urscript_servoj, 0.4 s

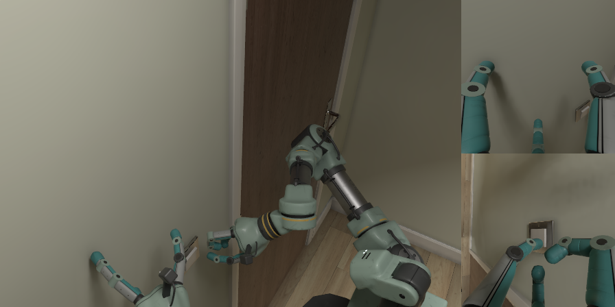R joints 110 32 -72 139 -139 99 -81, 426 -9 1250, 65 46 -60, 75 -44 49, 10, tips 0 0 147, 17 9 108, -16 9 108. L joints 109 62 -50 134 -133 82 -40, 447 191 1454, 89 -46 -7, -42 -86 30, 142, tips 0 82 147, 71 -41 147, -71 -41 147. Torso joints 408. Camera 73 483 2131, 39 -63 -68, -85 -53 0
servoj([1.9167, 0.5499, -1.2504, 2.4186, -2.4315, 1.7324, -1.4085]) # right
rq_move(238) # right
set_thumb([0.000, 0.000, 0.147]) # right
set_index([0.017, 0.009, 0.108]) # right
set_middle([-0.016, 0.009, 0.108]) # right
servoj([1.9050, 1.0796, -0.8653, 2.3353, -2.3288, 1.4252, -0.6912]) # left
rq_move(0) # left
set_thumb([0.000, 0.082, 0.147]) # left
set_index([0.071, -0.041, 0.147]) # left
set_middle([-0.071, -0.041, 0.147]) # left
set_torso([0.408])

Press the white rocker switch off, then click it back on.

servoj([1.9419, 0.4645, -1.4413, 2.3445, -2.5216, 1.7419, -1.5415]) # right
set_thumb([0.000, 0.001, 0.146]) # right
set_index([0.017, 0.009, 0.109]) # right
set_middle([-0.016, 0.010, 0.108]) # right
servoj([1.9059, 1.0785, -0.8655, 2.3356, -2.3291, 1.4259, -0.6908]) # left
